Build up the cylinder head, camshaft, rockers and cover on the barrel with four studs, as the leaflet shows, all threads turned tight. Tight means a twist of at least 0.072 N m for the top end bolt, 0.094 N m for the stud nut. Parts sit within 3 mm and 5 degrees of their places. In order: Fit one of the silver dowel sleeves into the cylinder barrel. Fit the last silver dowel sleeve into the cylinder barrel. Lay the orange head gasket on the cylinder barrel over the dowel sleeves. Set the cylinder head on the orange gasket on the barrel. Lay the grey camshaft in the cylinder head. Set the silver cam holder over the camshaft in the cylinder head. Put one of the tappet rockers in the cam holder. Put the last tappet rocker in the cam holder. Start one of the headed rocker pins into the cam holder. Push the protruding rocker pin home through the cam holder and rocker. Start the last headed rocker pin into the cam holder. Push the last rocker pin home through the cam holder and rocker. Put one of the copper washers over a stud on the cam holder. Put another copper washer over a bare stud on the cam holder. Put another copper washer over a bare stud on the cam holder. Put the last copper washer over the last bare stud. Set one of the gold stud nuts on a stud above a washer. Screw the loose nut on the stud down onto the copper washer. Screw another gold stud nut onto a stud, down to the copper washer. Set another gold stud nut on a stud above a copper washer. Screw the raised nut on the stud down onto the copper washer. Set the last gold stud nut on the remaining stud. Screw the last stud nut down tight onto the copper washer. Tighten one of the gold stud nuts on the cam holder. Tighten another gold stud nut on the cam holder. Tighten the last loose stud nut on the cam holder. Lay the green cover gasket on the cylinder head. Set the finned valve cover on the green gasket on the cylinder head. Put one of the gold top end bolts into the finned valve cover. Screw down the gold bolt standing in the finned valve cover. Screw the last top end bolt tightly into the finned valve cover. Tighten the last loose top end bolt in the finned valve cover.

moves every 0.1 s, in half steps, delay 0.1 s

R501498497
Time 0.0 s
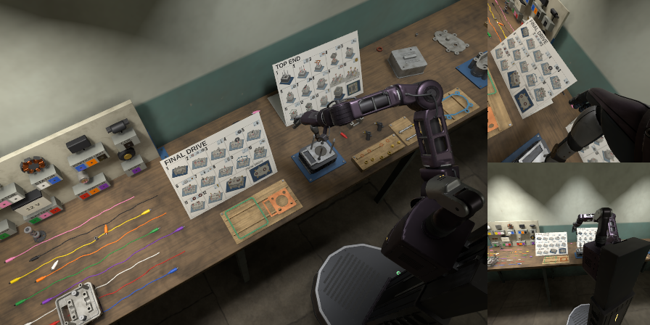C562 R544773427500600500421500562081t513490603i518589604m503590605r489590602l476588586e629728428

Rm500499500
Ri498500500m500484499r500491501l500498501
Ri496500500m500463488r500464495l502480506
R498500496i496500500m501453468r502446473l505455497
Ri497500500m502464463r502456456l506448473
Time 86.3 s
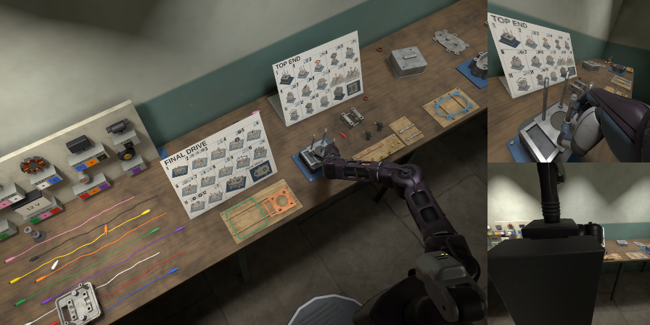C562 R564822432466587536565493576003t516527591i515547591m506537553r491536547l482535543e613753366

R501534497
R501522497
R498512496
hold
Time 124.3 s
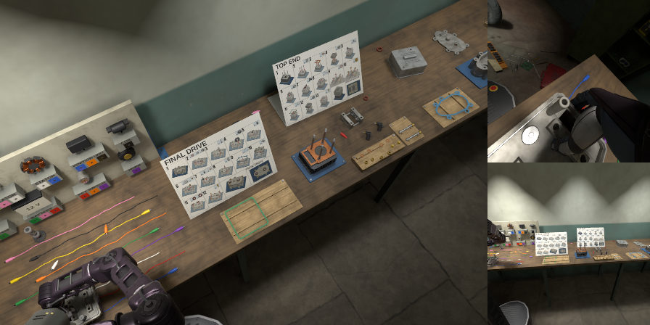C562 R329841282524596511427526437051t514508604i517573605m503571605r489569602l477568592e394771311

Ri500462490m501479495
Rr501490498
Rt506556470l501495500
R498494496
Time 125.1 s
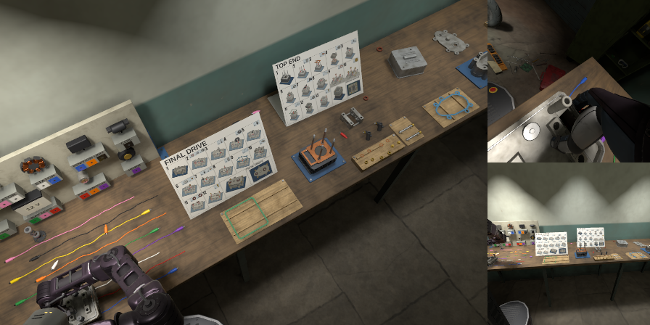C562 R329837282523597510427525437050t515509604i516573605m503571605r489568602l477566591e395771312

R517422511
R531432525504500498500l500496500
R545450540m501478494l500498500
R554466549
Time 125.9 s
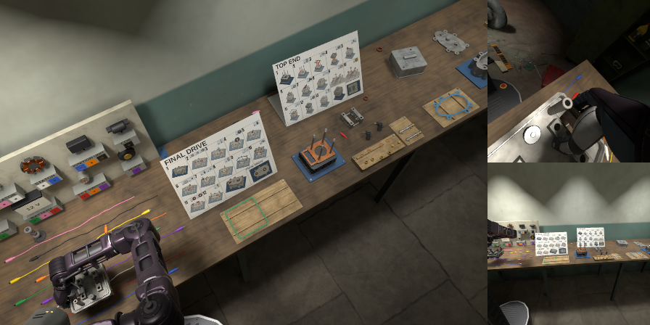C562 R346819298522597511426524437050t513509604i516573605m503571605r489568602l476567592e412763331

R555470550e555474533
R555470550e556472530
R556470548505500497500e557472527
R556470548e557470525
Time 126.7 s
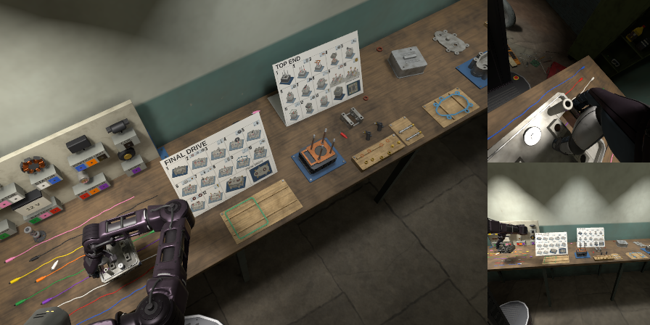C562 R371809320521597513426524437051t512509604i516573605m503571605r489568602l476567592e440754342

R553470547e556468508
R553468547e551472503
R554468549505500497500e552472500
R554470549e553474498
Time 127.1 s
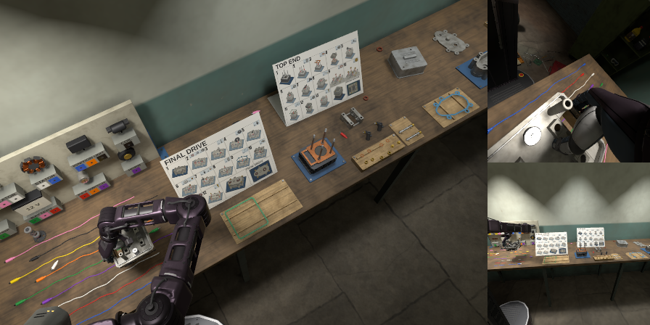C562 R383804331521597513426524437051t512509604i516573605m503571605r489568602l476567592e453749343

R554468549e547474496
R553468547e543468496
R553468547505500497500e540466495
R553470547e538466494
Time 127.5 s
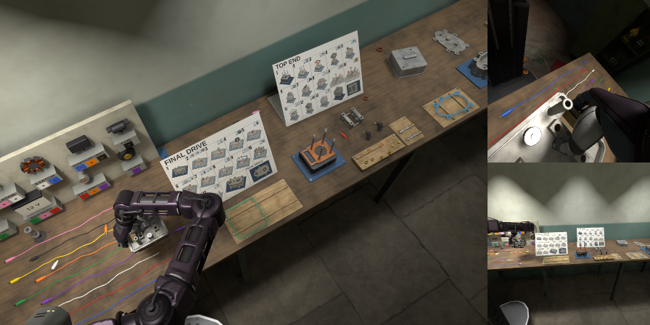C562 R395799343521597514426525437051t512509604i516573605m503571605r489569602l476567592e464743342

R553468547505498497500t505556471r500490499l499496500e535464493
R555468546e530462493
R555468546505500497500e528462493
R553468547e528462493
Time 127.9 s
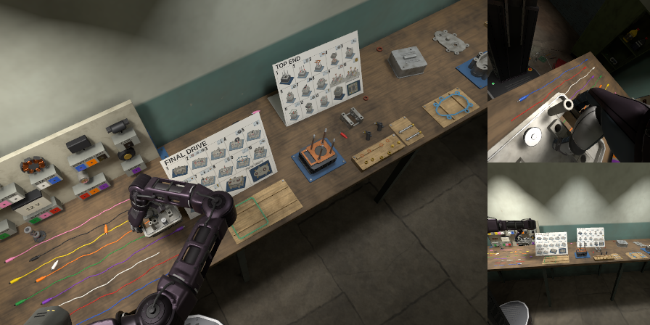C562 R407794354520597514427525436051t512509604i516573605m503571605r489569603l475567592e473736340

R553468547505500497500r501490498l501498500e523466493
R553468547e520468492
R553466547505500497500e517460494
R542472534e510474497
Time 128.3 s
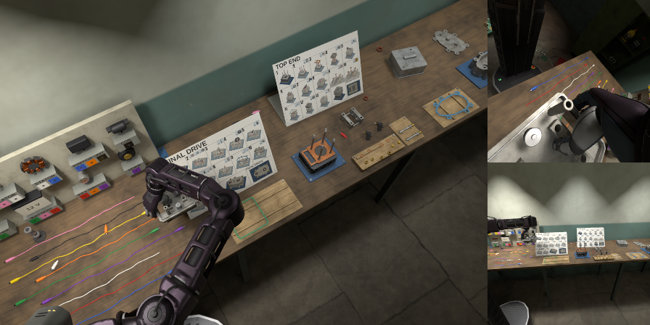C562 R420789366520597515427525436051t511509604i516573605m503571605r489569603l476567591e478729338

R518482513t506556471l500496500e504488500
Re498496501
hold
R495490496505500497500l501499500
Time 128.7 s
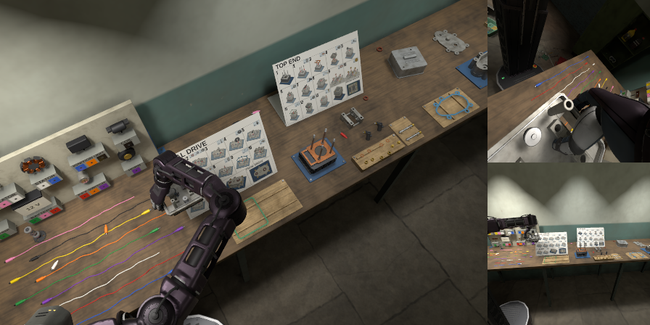C562 R424787369520597515427525437051t512509604i516573605m503571605r489569603l475567591e479726337

R497490495507500496500 B500498500
B499492500
Rr500490498l500497501 B497483500
B496474500
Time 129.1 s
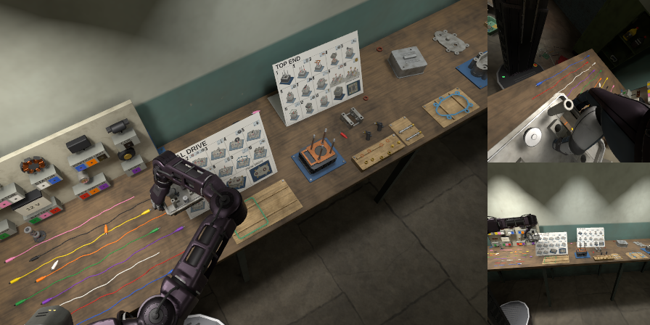C562 R425787370520596517427526437051t511509604i516573605m503571605r489569603l476567591e481726338

Rl500495501 B495466500
B494459500
R501490497504500495500t506556471l501497500 B494454500
B493450501
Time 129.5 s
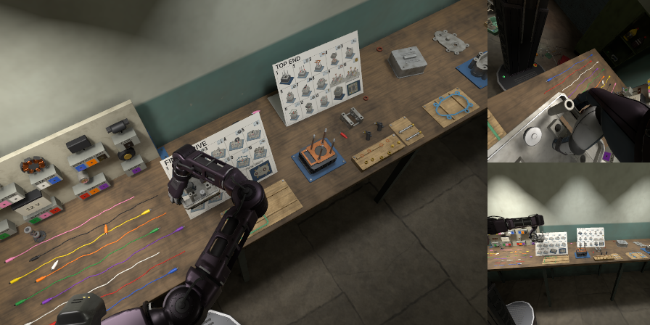C562 R441787376520596517427526437051t512509604i516573605m503571605r488569603l475567592e495726343

B492447501
B492445500
B492445500
B493448500
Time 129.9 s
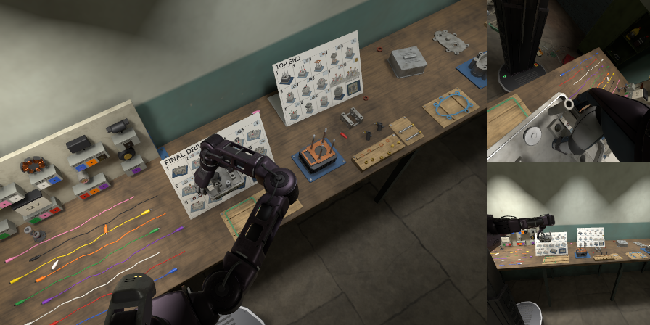C562 R463787385521596517427527437050t513509604i516573605m503571605r488569602l475567592e516726351

B493451500
B493454500
B494460501
B496467501
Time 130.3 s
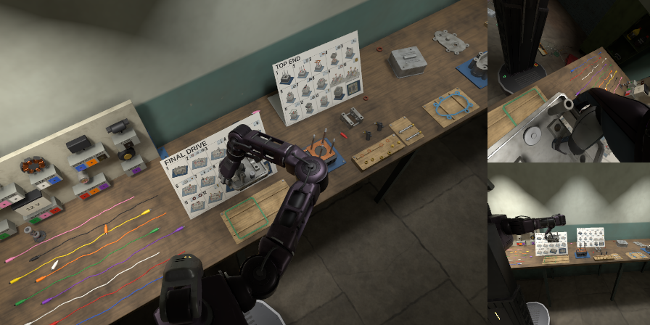C562 R483787392521596517427527437051t512509604i516573605m503571605r488568602l475567592e537726360

B497474500
R493490495 B497483500
B498492500
B500495500
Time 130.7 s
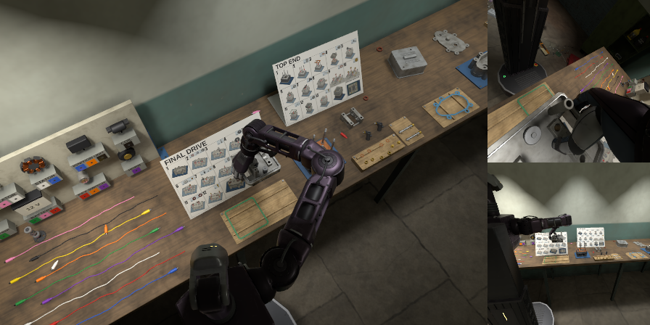C562 R493788396521596517427527437050t513509604i516573605m503571605r488568602l475567592e548726364

B502491500
B504482500
B505473500
B506464499
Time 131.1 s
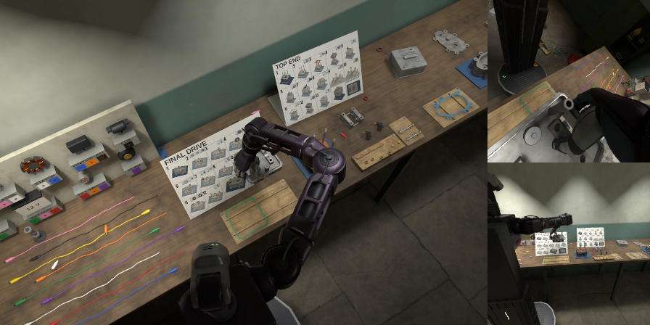C562 R496787399521596517428527437050t513509604i516573605m503571605r488569602l475567592e551726367

B507458499
B508453499
Rt504556471r501490498l501497500 B509449500
B509447500
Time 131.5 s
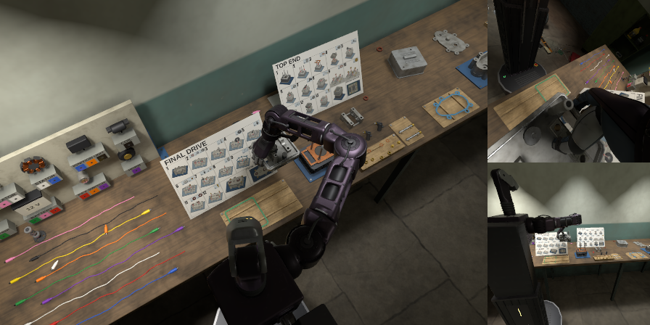C562 R512787412521596517427527437051t513509604i516573605m503571605r488568602l475567592e566726378

B509445500
B509445499
B509448499
B509450499
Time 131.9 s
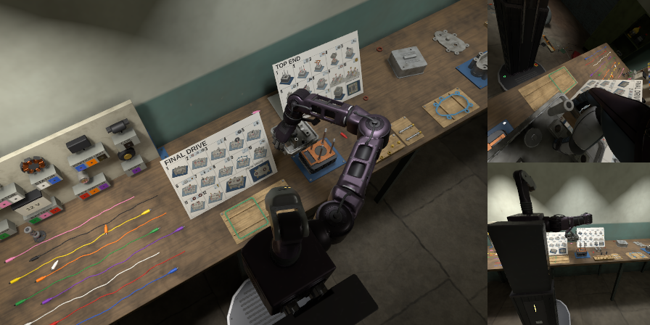C562 R532787427521596517427527437051t512509604i516573605m503571605r488569602l476567592e584726393

B508455500
B506462500
B505469500
B504477500
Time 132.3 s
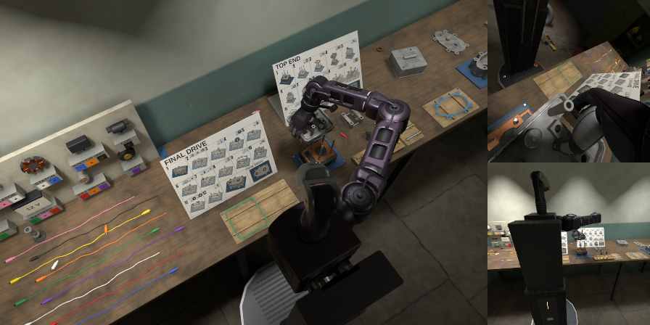C562 R547788440521596517427527437051t511509604i516573605m503571605r488569602l476567592e600726406

B503485500
B501493500
hold
hold
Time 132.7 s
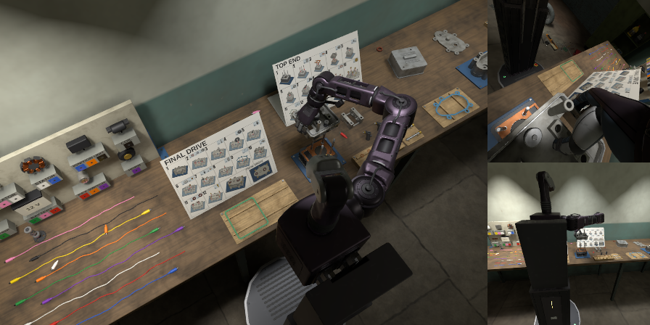C562 R551787443521596517427527437051t511509604i516573605m503571605r488569602l476567592e606726411

hold
hold
hold
hold
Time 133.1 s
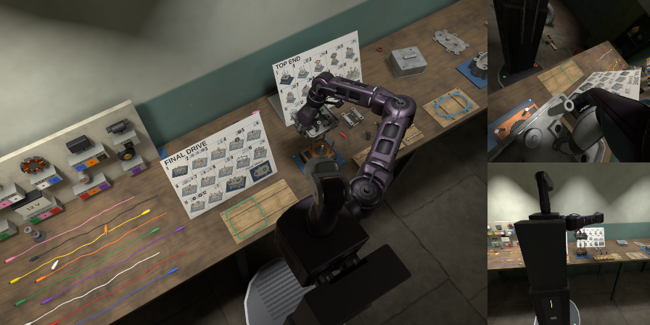C562 R551787443521596517427527437051t511509604i516573605m503571605r488569602l476567592e606726411

hold
hold
hold
R506492481
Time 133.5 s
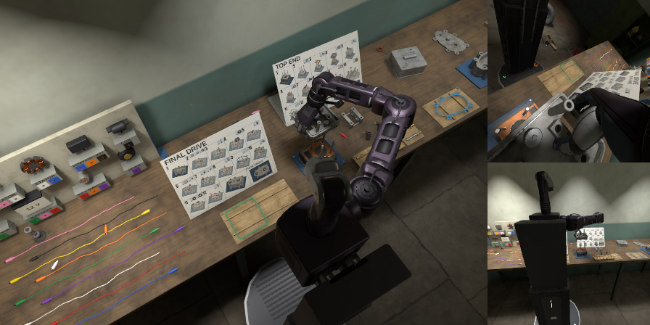C562 R551787443521596517427527437051t511509604i516573605m503571605r488569602l476567592e606726411

R516494469504502498500
R519494463
R518492464505502497500
R516494465
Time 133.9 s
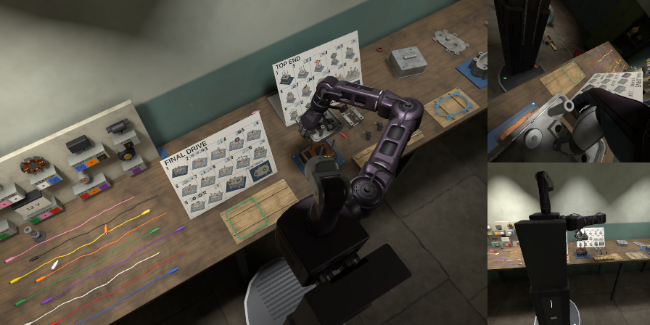C562 R554788437521596517426527438051t511509604i516573605m503571605r488569602l476567592e611726408

R515496468503502496500
R511506474
R508514480504502498500t506556471m500478494l500496500
R503508487e507492496
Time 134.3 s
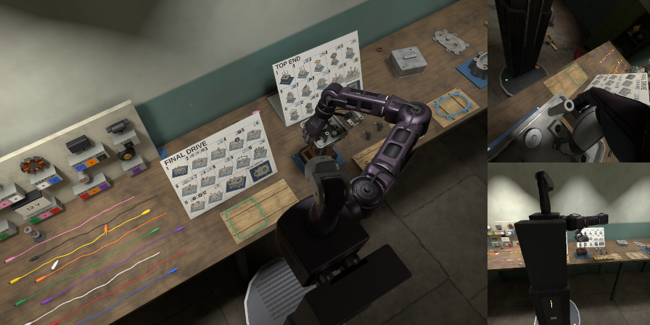C562 R557790432522596517426527439050t511509604i516573605m503571605r488569602l476567592e616727404

Re501490502
hold
Rm501479494l501498500
hold
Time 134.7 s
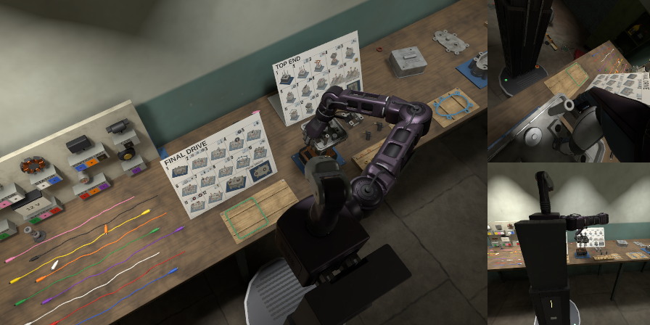C562 R558792431521596516425527439050t512509604i515573605m502571605r488569602l475567592e616727404

hold
R499488494
hold
R497488495
hold
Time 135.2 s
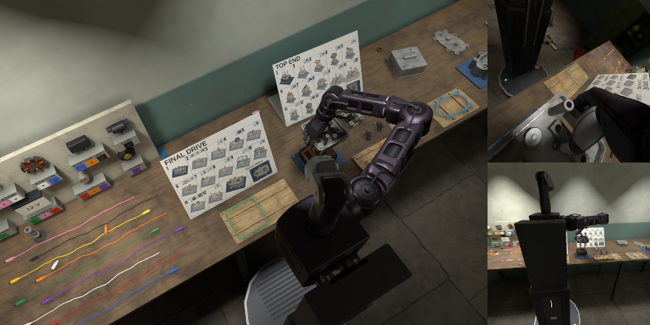C562 R558792431521596516425527439050t512509604i515573605m501571605r488569602l475567591e616726404

hold
hold
R497494495
R497498495
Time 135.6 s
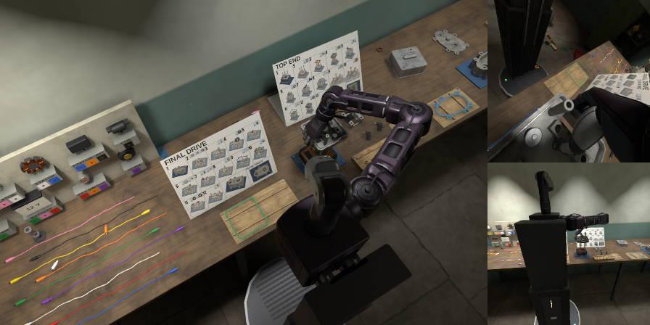C562 R558792431521596516425527439050t512509604i515573605m501571605r488569602l475567591e616726404

R498500496503498496500
R498502496
R498502496
R500502496504498495500
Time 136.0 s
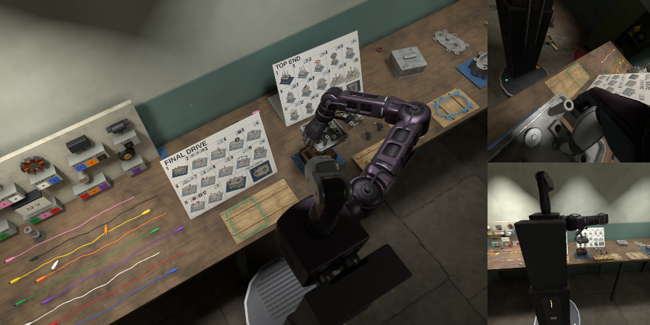C562 R558794431522596516426527438051t511509604i515573605m501571605r488569602l475567591e616727404

R500502496
R498500496
R498496496t505556471m502479494l500497500
hold
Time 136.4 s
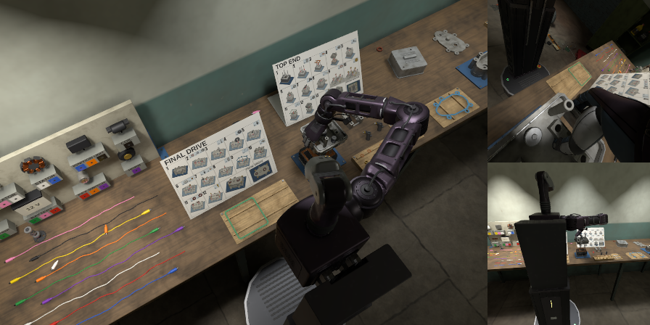C562 R558796431522596516427528438050t512509604i515573605m501571605r488569602l475567591e615728405

hold
Rl500499500
R498494496
R498506496
R497518495
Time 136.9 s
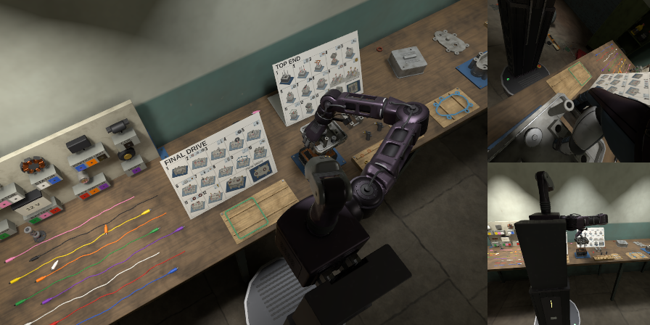C562 R558797431522596517427528438050t511509604i515573605m501571605r488569602l474567591e615728405

R497522495
R498522496
R498522496
R497524495
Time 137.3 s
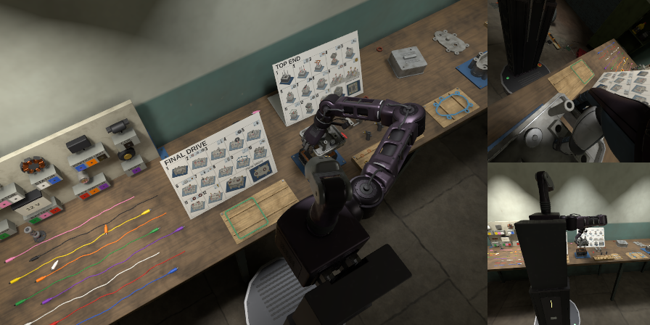C562 R558804431522596517427528438050t511509604i515573605m501571605r488569602l474567591e614730406

R497524495
R498522496502500499500
R498522496e488504508
R498522496
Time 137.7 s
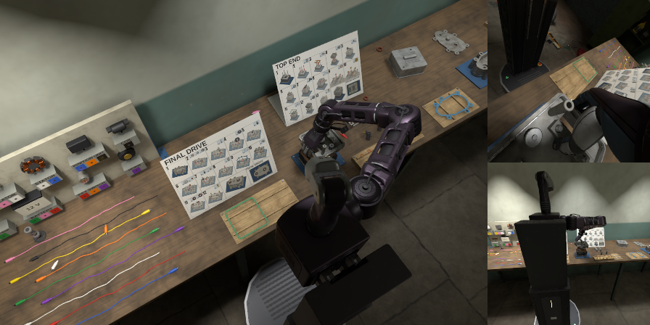C562 R558811431522596515426527438051t511509604i515573605m501571605r488569602l474567591e612733407

R498522496
R497518495
R498508496
hold
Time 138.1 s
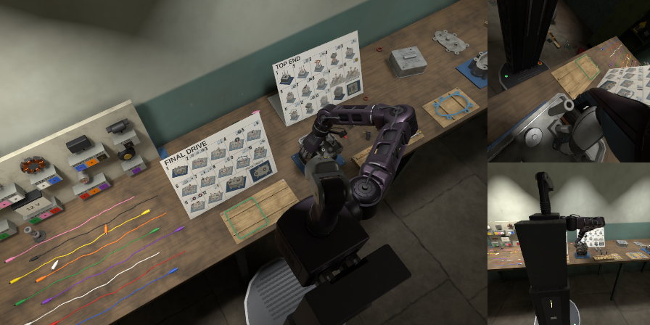C562 R558817431522596516426527438050t511509604i515573605m501571605r488569602l474567591e610735408

Rt504556471r500491498l501498501
hold
Rl501497500
R498494496
